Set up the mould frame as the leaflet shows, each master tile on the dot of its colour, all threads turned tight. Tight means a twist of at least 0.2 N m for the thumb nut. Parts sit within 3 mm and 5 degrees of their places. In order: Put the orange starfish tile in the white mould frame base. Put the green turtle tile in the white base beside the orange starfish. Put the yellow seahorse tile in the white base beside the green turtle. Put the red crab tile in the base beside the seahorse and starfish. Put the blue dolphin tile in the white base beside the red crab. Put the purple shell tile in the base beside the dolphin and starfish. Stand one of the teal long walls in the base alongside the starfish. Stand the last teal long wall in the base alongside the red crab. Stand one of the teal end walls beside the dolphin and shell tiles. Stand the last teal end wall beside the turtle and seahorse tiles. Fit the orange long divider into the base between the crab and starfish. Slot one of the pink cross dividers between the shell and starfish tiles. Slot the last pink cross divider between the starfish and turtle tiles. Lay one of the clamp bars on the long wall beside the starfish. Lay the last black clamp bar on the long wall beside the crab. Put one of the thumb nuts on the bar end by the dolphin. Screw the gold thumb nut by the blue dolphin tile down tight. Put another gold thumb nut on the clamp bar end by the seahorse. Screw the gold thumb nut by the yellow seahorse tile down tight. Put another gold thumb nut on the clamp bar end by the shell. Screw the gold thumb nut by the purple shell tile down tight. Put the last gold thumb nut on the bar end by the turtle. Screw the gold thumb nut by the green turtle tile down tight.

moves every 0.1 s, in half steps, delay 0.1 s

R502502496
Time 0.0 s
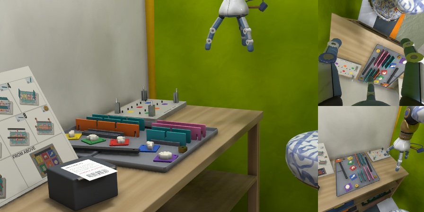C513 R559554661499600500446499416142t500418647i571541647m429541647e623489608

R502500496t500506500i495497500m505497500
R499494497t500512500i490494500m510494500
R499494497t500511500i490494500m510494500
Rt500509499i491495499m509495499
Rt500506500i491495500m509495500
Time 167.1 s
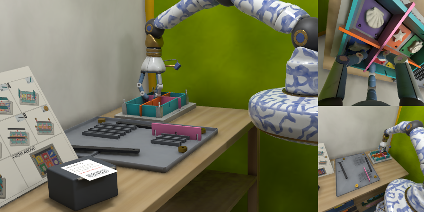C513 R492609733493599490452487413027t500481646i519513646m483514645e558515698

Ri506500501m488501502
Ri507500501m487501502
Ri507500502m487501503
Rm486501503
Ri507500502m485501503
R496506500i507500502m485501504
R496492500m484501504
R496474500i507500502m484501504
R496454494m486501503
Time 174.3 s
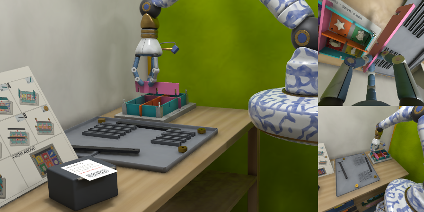C513 R489588697493598484454482413014t500496645i517511647m483511647e561493682

R475532588502502501500
R484538550
R491538520
R495528502
R496518498
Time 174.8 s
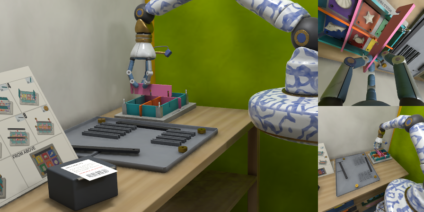C513 R484595716492598484454482413014t500496645i517511647m483511647e555508690

hold
hold
hold
hold
hold
R499514502501502503500
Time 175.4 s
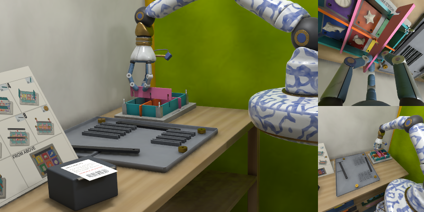C513 R484597716492598485454483413014t500496645i517511647m483511647e555508690

R501524503505506504500
R501528503
R498524499
R498520499
R498512499
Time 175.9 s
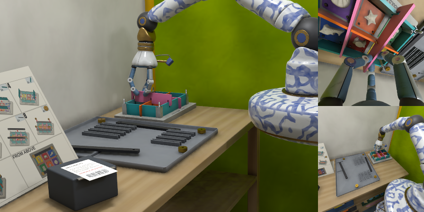C513 R484602717490599487452483414014t500496645i517511647m483511647e556508691

R498508499
hold
hold
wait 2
R497514501
R497524501
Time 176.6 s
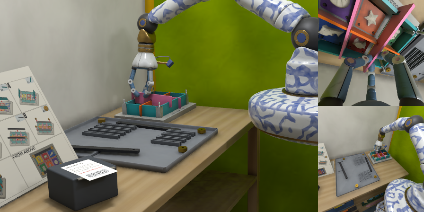C513 R484603717490599487452483414014t500496645i517511647m483511647e556508691

R497530501
R498530499
R498526499
R498518499501500498500
hold
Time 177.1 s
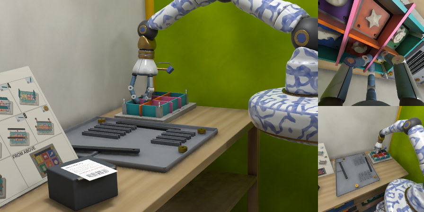C513 R484609717490599487452483414014t500496645i516511646m483511647e554511692

hold
Ri501497501
Ri501496501
Ri501494500m503491497
Ri501492499
Ri500491498
Ri499490497
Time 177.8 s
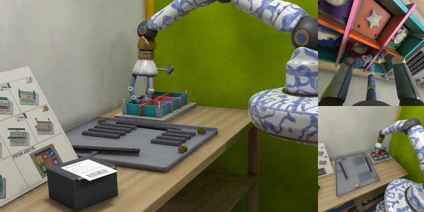C513 R484609717490599487452484414014t500496645i517511647m483511647e554512692

Rt500508496i500497499m503494498
Rt500503498i500499500m501498499
Rt500499500i501500500m499500500
Ri502500500m498500500
Rt500498500i503500500m498500500
Rt500498500i504501501m497501500
Rt500492500i507502500m495502500
Rt500488501m494501500
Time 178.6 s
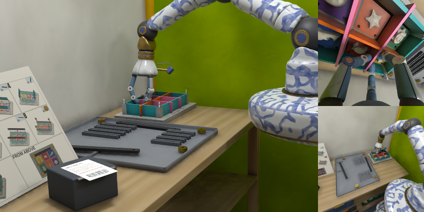C513 R484609717490599487452484414018t500492645i517513647m482513647e554512692

Rt500489501i508501500m493501500
Ri508500501m493500500
Rt500497501i509500502m492500501
Ri509499502m492500502
Ri510499502m492500502
Rm491500502
Ri510500502
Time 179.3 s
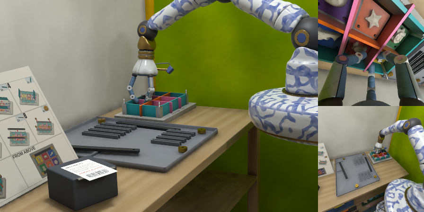C513 R484609717490599487452484414029t500479647i519513645m479513645e554512692

R497508501i511500503m491501503
R497506501m490501503
R497492501i511500503
R496474498i511499503
R496456494i509499502m491500502
R493446481500498500500m496500501
R483452450i494500499m506499499
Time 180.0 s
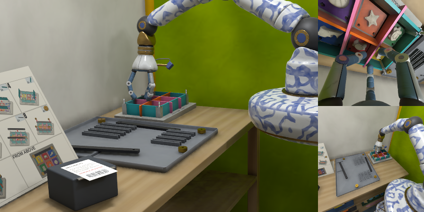C513 R484603717490599487452484414040t500479647i529512649m470514648e555509691

R471466419501498498500i490499498m510498498
R463484393503496497500i489498498m510498498
R463496379504492495500i493498499m507498499
R461502374504490495500m505498500
R461504374504492495500
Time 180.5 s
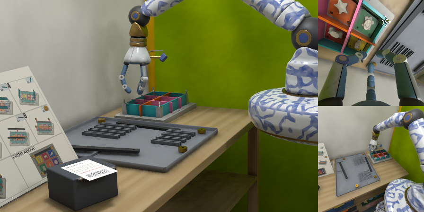C513 R478595696492599489455486412028t500479647i520510647m479512647e553501680

R461504374504492495500i499500500
R461502374506492496500
R460504376505490498500
R461504374505490498500
R461504374503492497500
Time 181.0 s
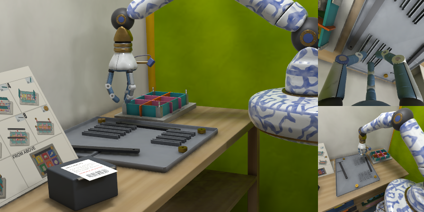C513 R469595663496600493461492408025t500479647i518510647m482510647e544501663

R460504376504492495500
R460502376506492496500
R461504374505492498500
R462510377504492500500
R461518383503494499500
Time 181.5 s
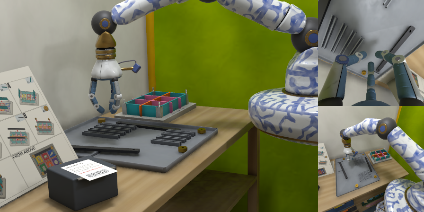C513 R460595631499600498468498405025t500479647i518510647m482510647e535510644

R466534401503496499500
R474548428
R481548460500498500500
R488538483
R491526496
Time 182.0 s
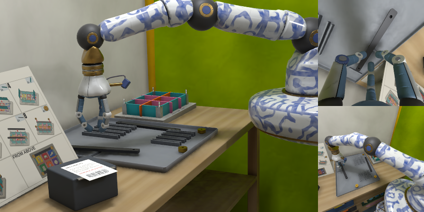C513 R454603609500600500472500404025t500479647i518510647m482510647e530529628

R492516498
hold
hold
hold
hold
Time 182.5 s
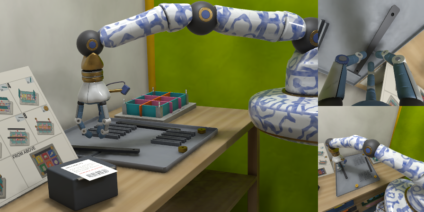C513 R453606608500600500472500404025t500479647i518510647m482510647e529531628

hold
hold
hold
R490504498
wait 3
R493518497t500498500i502501500m498501500
R493534497t500493500i506504500m493504500
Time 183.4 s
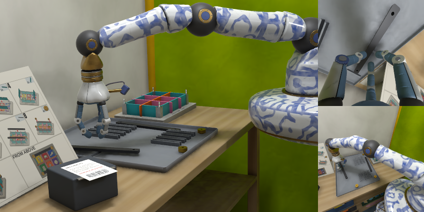C513 R453606608500600500472500404025t500479647i518510647m482510647e529532628

R494546495500498500500t500493500
R494548495
R493544497
R492532498
R492522498
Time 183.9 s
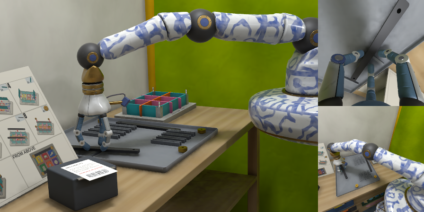C513 R453615608500600500473500404039t500472647i524514647m476514647e528537627

R493514497
hold
hold
R494504499
hold
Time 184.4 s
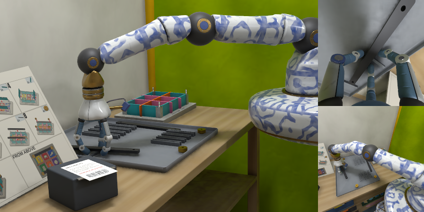C513 R453618607500600500473500404040t500472647i524514647m476514647e528538627

hold
Rt500503501i496498500m504498500
Rt500504501
Rt500504501i496498500m504498500
Rt500505501
Rt500505501
